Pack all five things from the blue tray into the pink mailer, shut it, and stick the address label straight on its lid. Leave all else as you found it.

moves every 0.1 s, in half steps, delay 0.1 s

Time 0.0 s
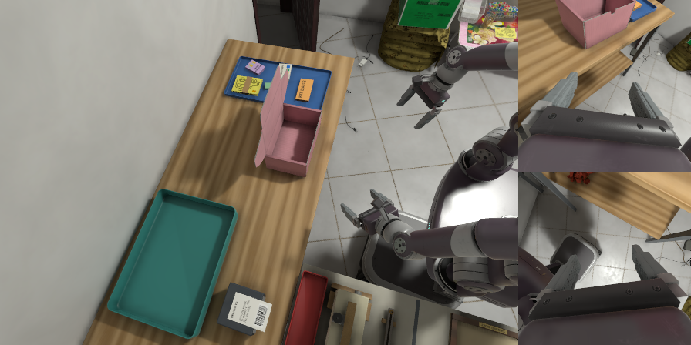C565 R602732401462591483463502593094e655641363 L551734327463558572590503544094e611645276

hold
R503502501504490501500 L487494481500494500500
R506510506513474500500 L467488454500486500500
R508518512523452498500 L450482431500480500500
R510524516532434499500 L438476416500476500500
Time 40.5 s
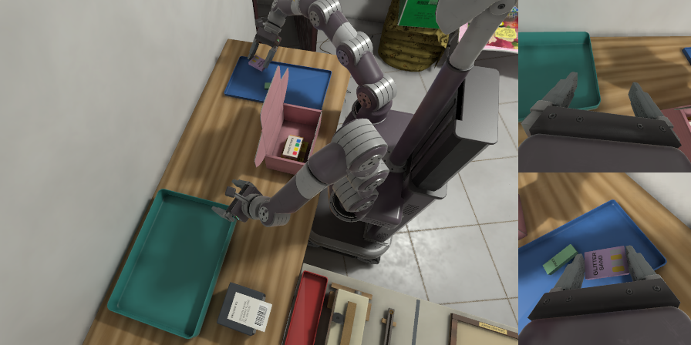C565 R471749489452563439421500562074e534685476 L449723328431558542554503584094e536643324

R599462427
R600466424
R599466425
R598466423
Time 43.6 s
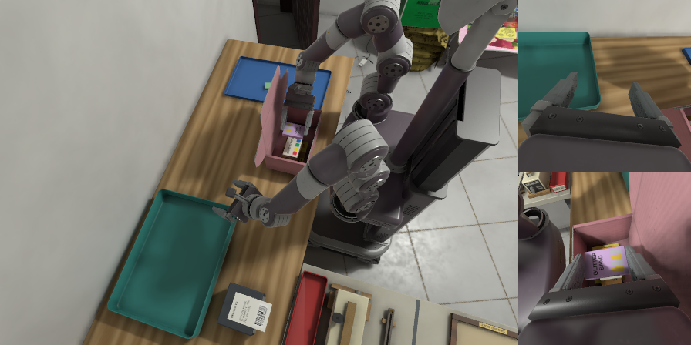C565 R504736390477563426405500530074e561646424 L449723328431558543554503584094e536643324

R495566479e441526502
R500556487e448524503
R501542497e461520503
R503522501e478510504
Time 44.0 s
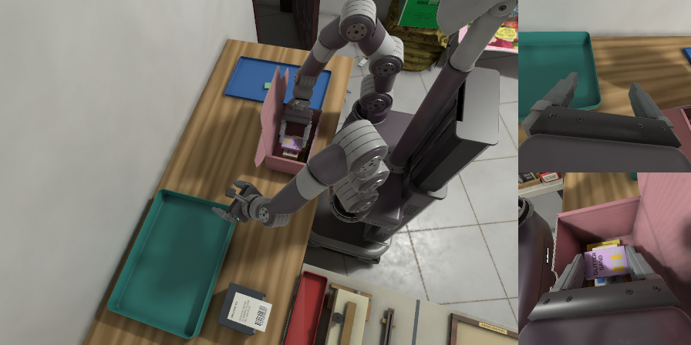C565 R502749386477563426405500530074e548651424 L449723328431558543554503584094e536643324

hold
hold
hold
R502502499502500499513
hold
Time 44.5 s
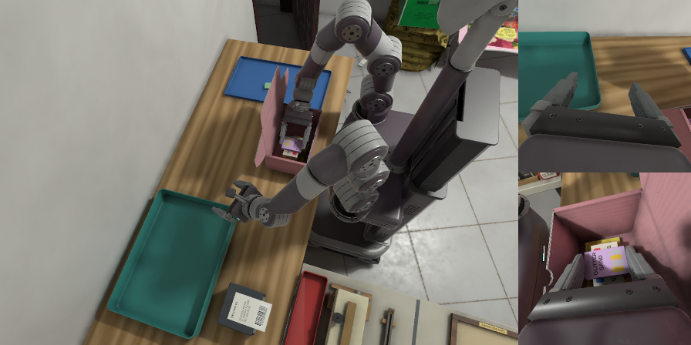C565 R502750386477563426405500530074e546652425 L449723328431558543554503584094e536643324

hold
hold
R502480506
R505450515
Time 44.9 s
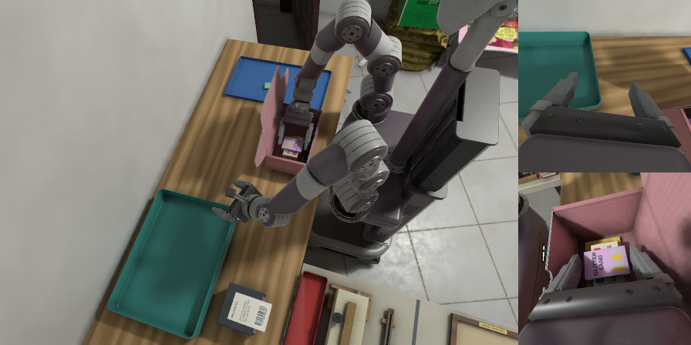C565 R503751386477563426405500530087e546652425 L449723328431558543554503584094e536643324

R513428536498504501461
R521418567498508501500
R531434595500518500500
R538464614501528497500
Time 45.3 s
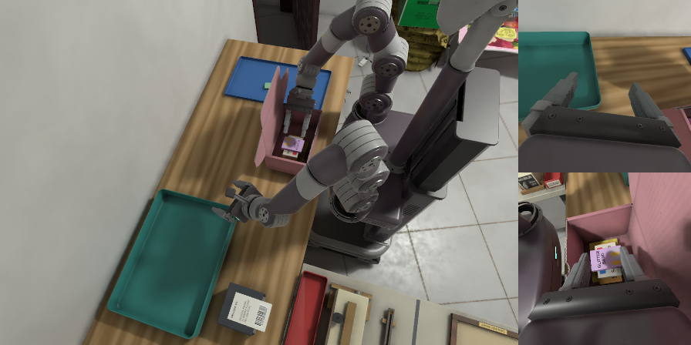C565 R505737394474563426406500533048e560646425 L449723328431558543554502584094e536643324

R541486623501536497500
R540496626501540497500
R531502629503544497500
R517508632502552495500
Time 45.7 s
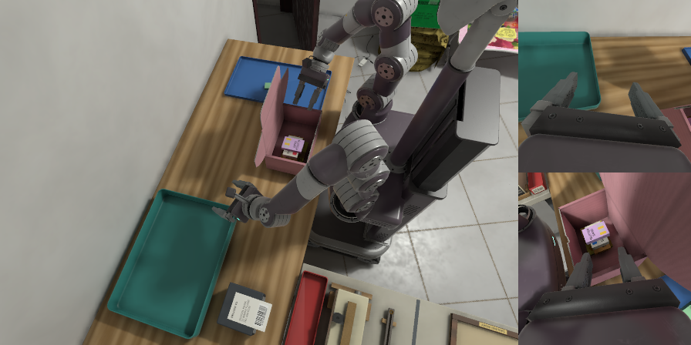C565 R513732420457563435417500555048e570644426 L449723328431558543554502584094e536643324

R497516624502558495500
R475522611502562495500
R455526590505564496500
R441530574505566496500
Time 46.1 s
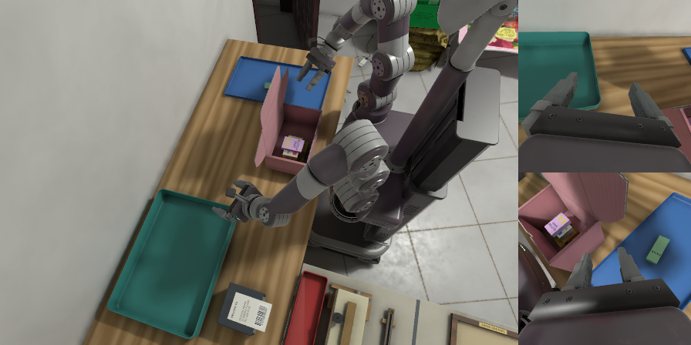C565 R513735446437565458446502584048e570645431 L449723328431558543554503584094e536643324

R433534562503566497500
R429534557503564497500
R441530549503556497500
R456522537503546497500
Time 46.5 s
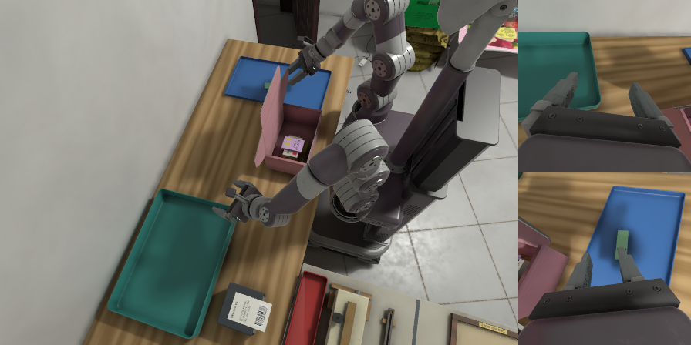C565 R499742460426567491489501599048e566647433 L449723328431558543554503584094e536643324

R474514522501530497500
R490506508502514499500
R499500503
hold
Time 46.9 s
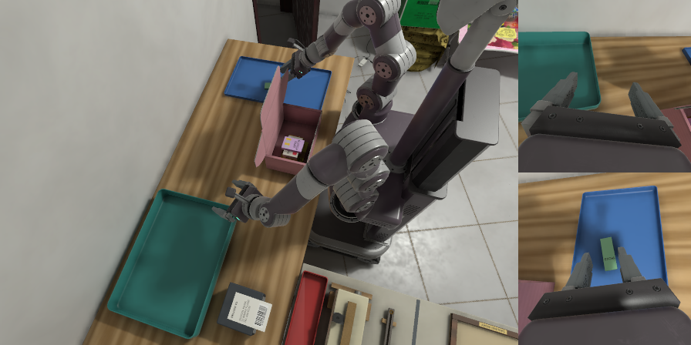C565 R493746465427568509512500599048e563649433 L449723328431558542554503584094e536643324

hold
R500500500
hold
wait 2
R480520505500498500500
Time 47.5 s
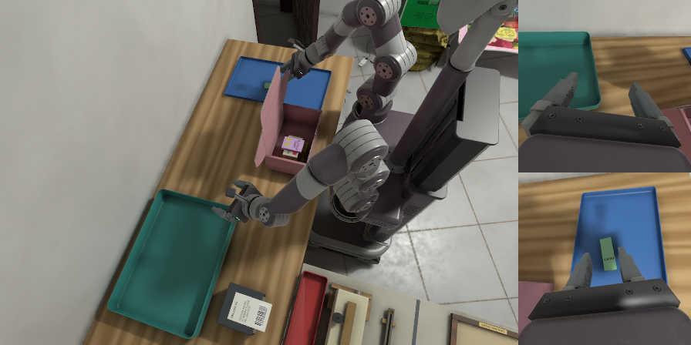C565 R493746465427568509512500599048e563650433 L449723328431558543554503584094e536643324

R461542510500496500492
R461550510500496500500e445532543
R470546506e455530535
R482542502500498500500e463528528
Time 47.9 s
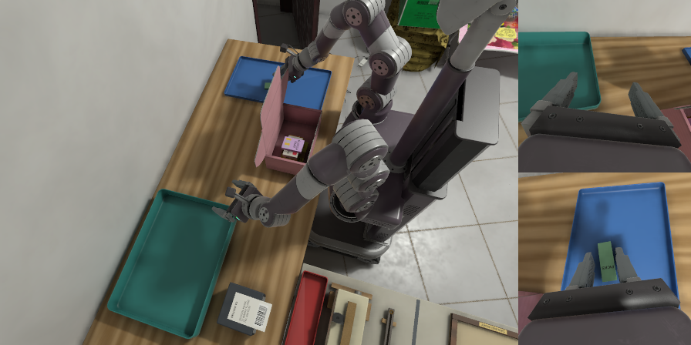C565 R485754467427568507510500600040e555654439 L449723328431558542554503584094e536643324

R492536501
R498520501
hold
hold
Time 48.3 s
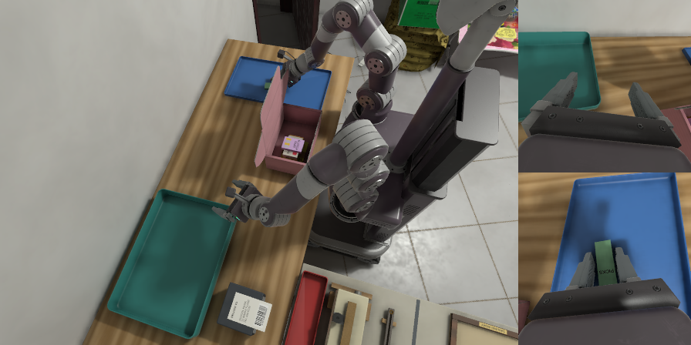C565 R483761468427568507509500600040e549659444 L449723328431558542554503584094e537644324

R502498499501500502487
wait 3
R502498499500500500497
hold
hold
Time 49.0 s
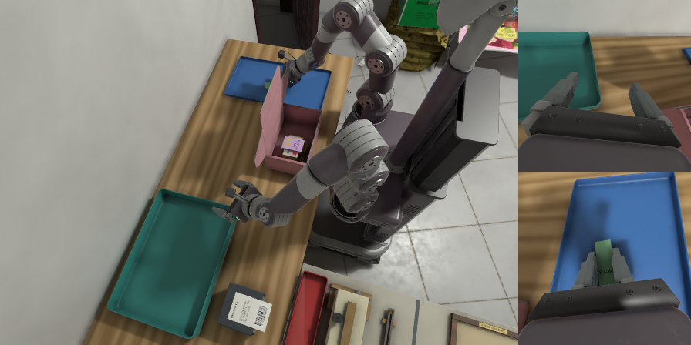C565 R484760467427568507509500600029e549659444 L449723328431558543554503584094e537644324

R508470499500498500500
R518440496500492500500
R545424482500476500500
R570424469500458500500
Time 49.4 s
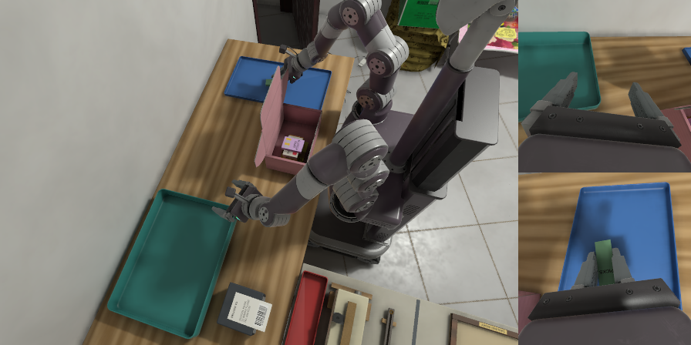C565 R486752467427568504505500600029e553655441 L449723328431558543554503584094e536644324

R586432461498448501500
R592440455498442501500
R583450441499440498500
R569458425499440498500
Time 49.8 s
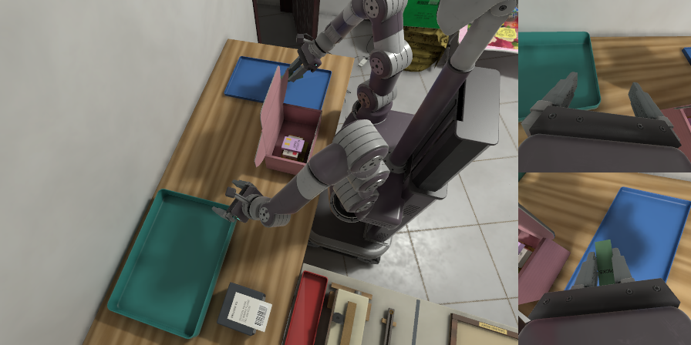C565 R504738458430567477467499594029e567647435 L449723328431558543554503584094e536644324

R546466403499440498500
R528472386497440499500
R507484377497446499500
R491492374498452501500
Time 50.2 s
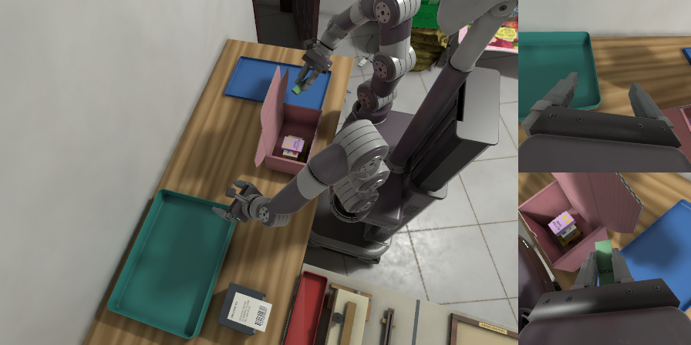C565 R512732436447568450432499573029e572644427 L449723328431558542554503584094e537644324

R483496374498456501500
R479498376498458501500
R479498380498460501500
R479498387498464501500
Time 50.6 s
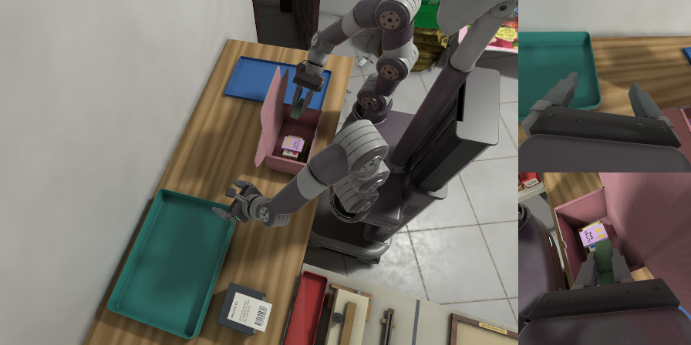C565 R508732410465569436412500548029e572644423 L449723328431558542554503584094e537644324

R483498410498472501500
R489498438498480501500
R494498466498488501500
hold
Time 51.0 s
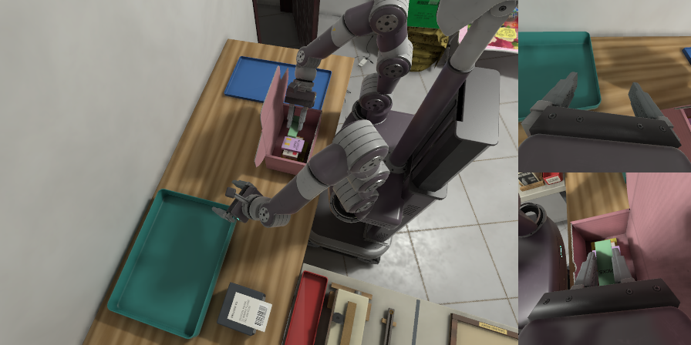C565 R504732393478569431405500531029e566645422 L449723328431558542554503584094e537644324

hold
R500498500
R500498500498500501500
hold
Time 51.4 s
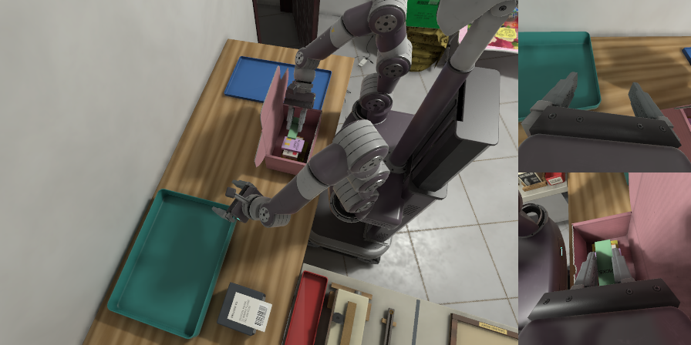C565 R504732392478568430405500530029e565645422 L449723328431558543554503584094e537644324

hold
R497524486
R495546474
R493554473
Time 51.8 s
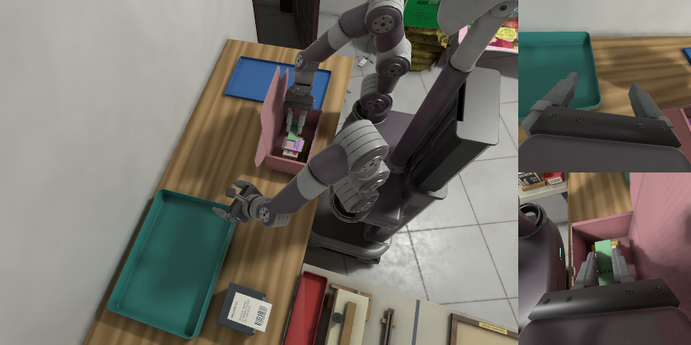C565 R504735390478568430405500530029e563645422 L449723328431558543554503584094e537644324

R493550479
R499544490
R501536497
R502520499
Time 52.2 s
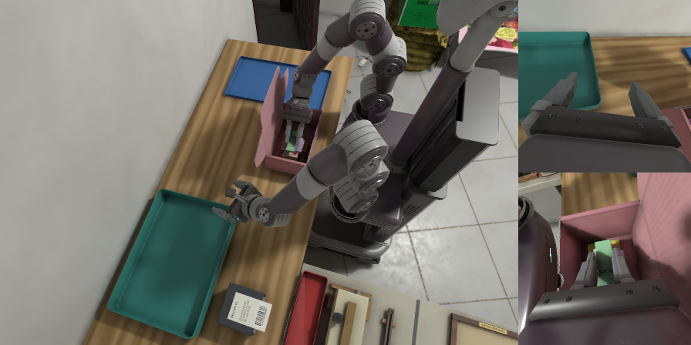C565 R502746386478568430404500530029e554649423 L449723328431558543554503584094e537644324

hold
hold
R503498501500500500513
hold
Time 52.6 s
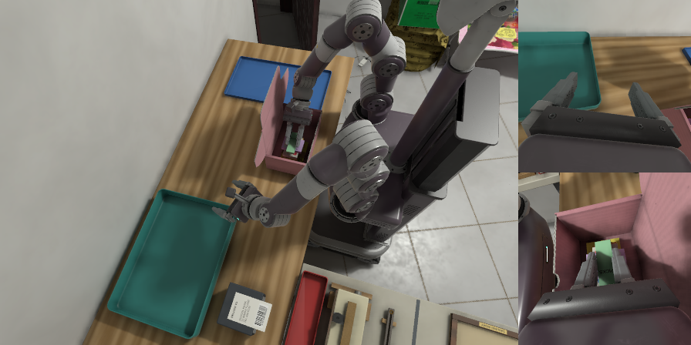C565 R502747386478568430405500530029e551650423 L449723328431558543554503584094e537644324

hold
R500500500
R501496502 L503500503497502499460
R503476508 L508514516489512493460
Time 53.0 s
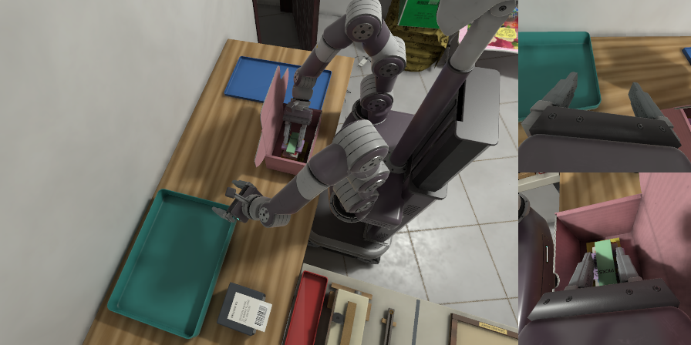C565 R502747386478568430405500530042e551650423 L449723328431558543554503584093e537644324

R505454515 L514528529477526489460
R514438533 L519542536459542485474
R522428551 L519550536443554484500
R528426560 L507542527435560489500
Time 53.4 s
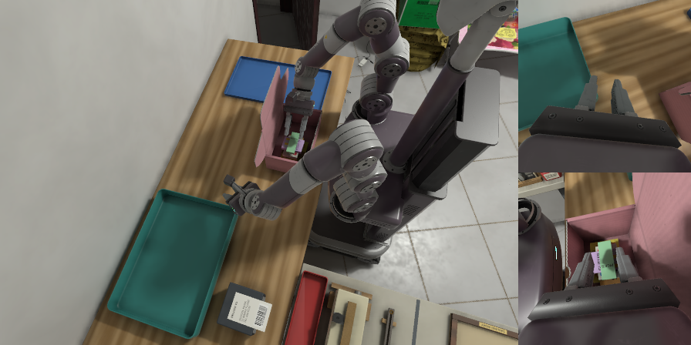C565 R504737391478568430405500530042e559647423 L452730334447574542573515567028e535644325

R530432560499502498486 L489528517434558498500
R525438559500510489500 L464510511434556513500
R518440557498520477500 L440490511437554525500
R509440556497532463500 L419470516445548536500
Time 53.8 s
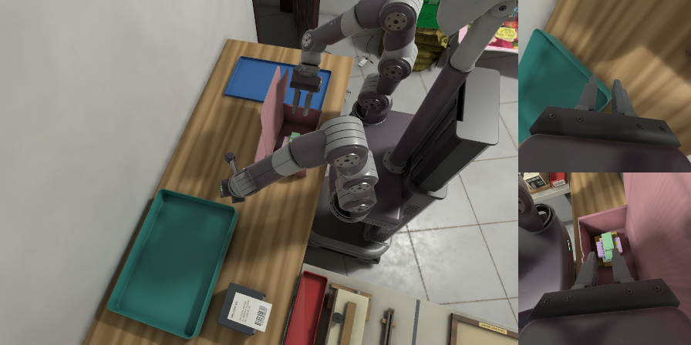C565 R510723404477569431407504535028e573643421 L447735338457588521590539519028e529645328

R505440562497544450500 L401454520453544546500
R506442566500552445500 L395440522460538550500
R511444566502558444500 L400430523467532552500
R516444569503562444500 L403422519470528553500
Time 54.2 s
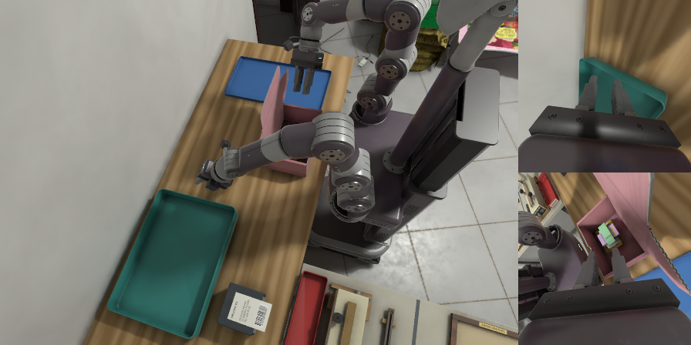C565 R512710418481575437431535563028e577643420 L426725343434575509572565475028e524646332

R512446570505562443500 L409414517471526555500
R488456574502560444500 L415408517469522557500
R462470577493558445500 L418402514468520558500
R439494573489548451500 L422398515465518557500
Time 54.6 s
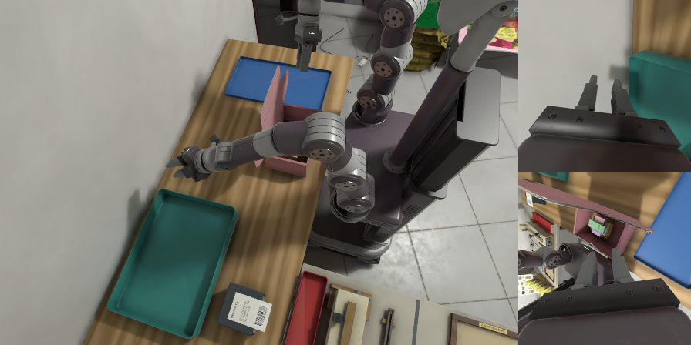C565 R512700433487583445483552583028e574642422 L407707347412546510535579449028e519648333

R423514565487536456500 L429394521464520559500
R418532557484530461500 L438394528460526561500
R421546551485528463500 L446396540454532563500
R425558546487528464500 L462410554453540559500
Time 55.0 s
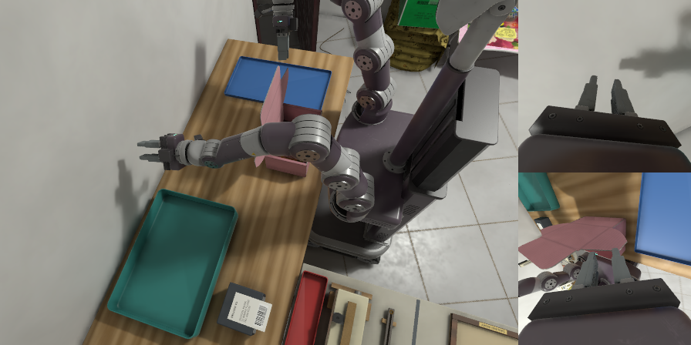C565 R496704447498579439523560576028e553648438 L392685354402509519491566425028e512651334

R428566542489530464500 L477430567450546556500
R431574539490536461500 L495458576448554552500
R437576537494542458500 L511488579448558546500
R439570537499556456500 L530522572447562536500
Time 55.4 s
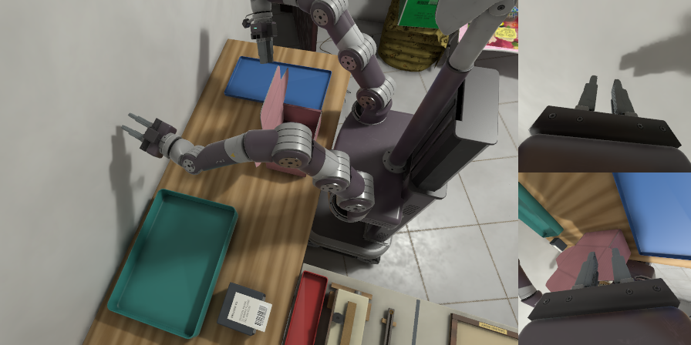C565 R480718456505573432557554562028e534663453 L388672370417485554444524421028e502657333

R441562538506568456500 L543552561444562528500
R445550536508574457500 L553580543443564520500
R447542536509576459500 L557602522443562512500
R448538538505578460500 L558614496443556505500
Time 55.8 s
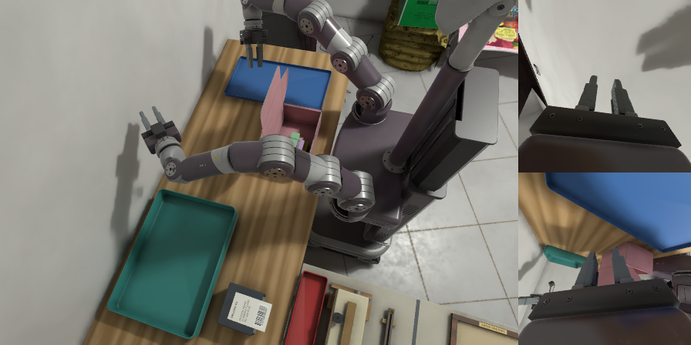C565 R468730465496575434593527526028e525676461 L397685383452503588413483454028e493665331

R451536536502576463500 L555614476447550500500
R462530530500562470500 L553612458449544493500
R473522520501546478500 L550610444449538488500
R486510509500526489500 L546602431451532488500
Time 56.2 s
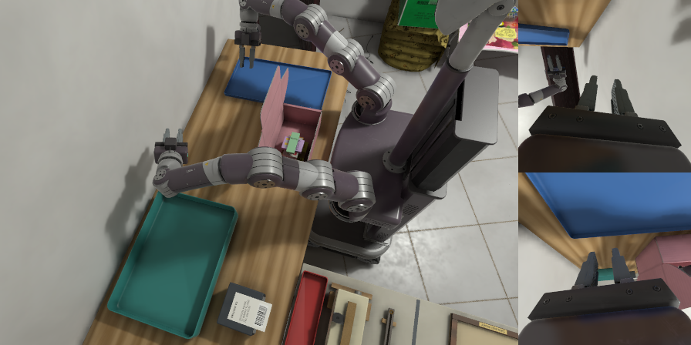C565 R459737472485578440598502478028e522684464 L408710378485539591403475495028e485673328

R496502501 L542594421452528485500
L541588411452526483500
L539580408454522482500
R502498499 L533560418462516484500
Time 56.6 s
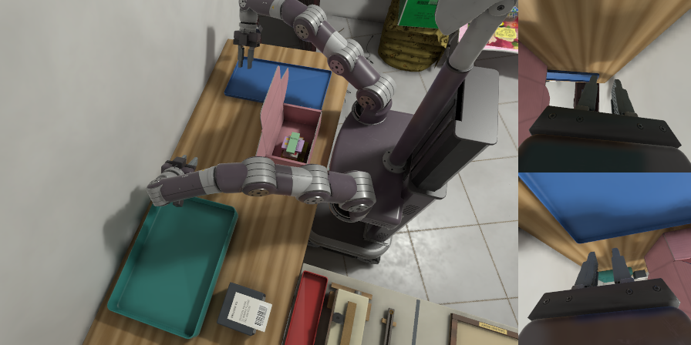C565 R458738473482579441596500471028e521685464 L417730362508568572403489522028e481680325

L523540439473510488500
L513520466485506495500
L505504485
L502498495498500501500
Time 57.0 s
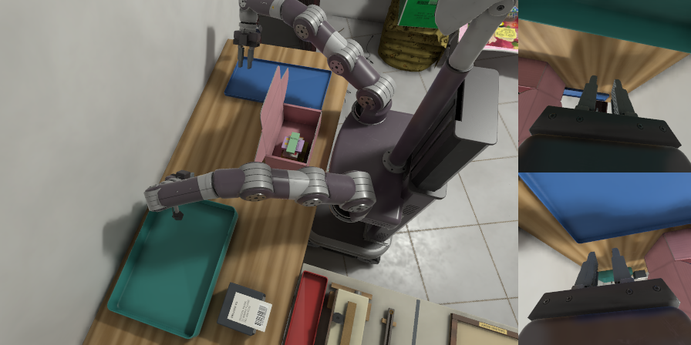C565 R458738473482579441596500471028e521684464 L421738351518578559404500529028e478684323

hold
hold
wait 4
R503498497
hold
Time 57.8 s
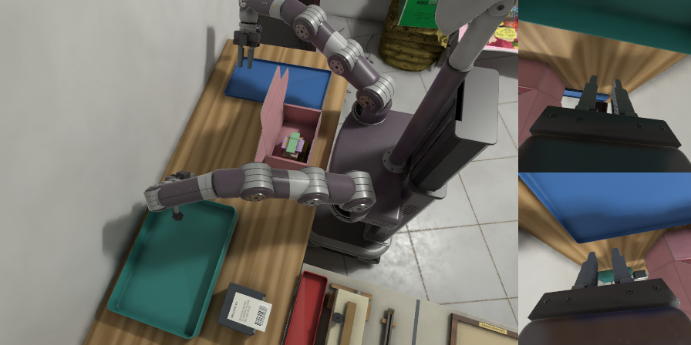C565 R458738473482579441596500471028e521685464 L421738351518579559404500529028e478684323

hold
hold
R503496501 L502496499
R503486501e498490501 L502486499e496494501
R502474499e498476501 L503474501e496480501
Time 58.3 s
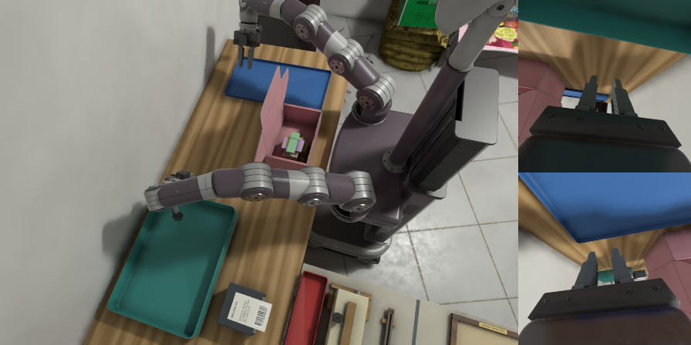C565 R458737473482579441596500471028e521684464 L421737351518579559404500529028e478684323

R502462499e498464501 L503462501e496466501
R502454499e498460501 L504454499e496460501
R502444499e500454500 L502444499e498456501
R504440499e500454500 L502440499e498456501
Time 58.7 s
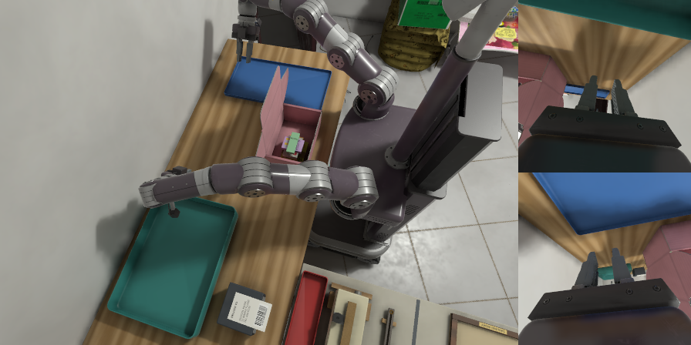C565 R458729473482579441596500471028e521676464 L421729351518579559404500529028e478676323

R504446499e500456500 L502446499e496456501
R502452499e498460501 L504452499e496458501
R501454497e498460501 L502454499e498460501
R502456499e498460501 L502456499e498462501
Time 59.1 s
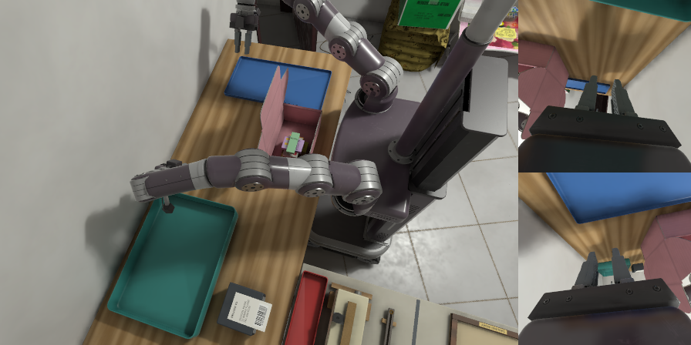C565 R458717473482579441596500471028e522666464 L421717351518579559404500529028e478666323

R502456499e498460501 L504456499e496460501
R502454499e498458501 L504454501e498458501
R504454499e498458501 L503454501e496458501
R504452499e498458501 L502452499e496460501
